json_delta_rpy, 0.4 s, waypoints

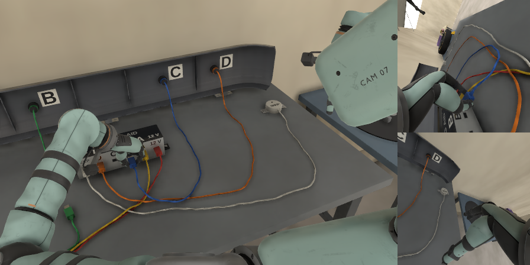R 448 -151 254, 0 0 -100, 84 -54 0, 81, tips 13 -10 103, 18 89 104, 3 90 105. L 555 304 67, 31 6 -95, -19 98 0, 5, tips 13 -27 104, 13 -52 105, 6 -38 53. Camera -77 255 619, 78 -16 -60, -21 -98 -2

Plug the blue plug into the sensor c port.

{"right": {"position": {"x": -0.1, "y": 0.5, "z": 0.1}}, "left": {"position": {"x": 8.5, "y": 39.5, "z": -23.6}, "rotation": {"roll": 0.0, "pitch": 0.1, "yaw": 0.5}, "grip": 0.00, "thumb": {"thumb_x": 1.9, "thumb_y": -16.7, "thumb_z": -5.9}, "index": {"index_x": 2.7, "index_y": 15.9, "index_z": -5.9}, "middle": {"middle_x": 0.0, "middle_y": 0.0, "middle_z": -0.1}}}
